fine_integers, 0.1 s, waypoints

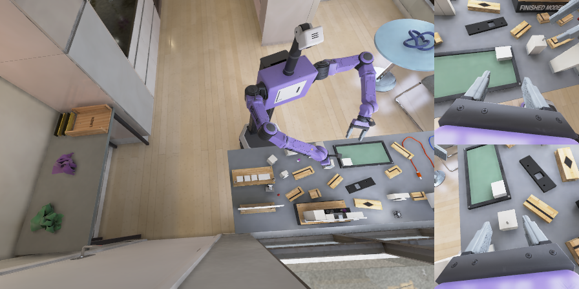R 612 95 122, 22 60 -77, 94 -34 0, 67. L 527 326 140, 55 -38 -74, -58 -82 0, 69. Base. Camera 741 -630 1347, -39 5 -92, 33 94 -9
61166,9529,12175,-21540,-15122,-7846,6682,52661,32556,13987,26208,-8321,10029,6893,0,0,0

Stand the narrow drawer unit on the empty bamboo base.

61475,10299,10812,-21544,-15119,-7859,6682,52664,32541,13992,26208,-8325,10032,6893,-13,0,5
